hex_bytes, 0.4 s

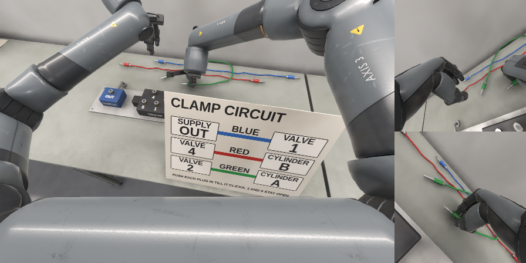R -22 534 531, 4 100 2, -7 -2 100, 7, tips 16 35 123, 25 61 125, 6 58 125, -13 41 59. L -161 373 553, -4 100 3, -10 3 -100, 29, tips 16 -24 124, 26 -69 125, 6 -69 125, -13 -40 67. Base. Head 0 62. Camera 559, 0 88 47, 100 0 0

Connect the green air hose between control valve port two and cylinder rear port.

8928B584780580590BFFF7EF79183E80084981D80084381B7FE7FF80F800800800800800800B35800800800800800800800800800800800800800800800800800
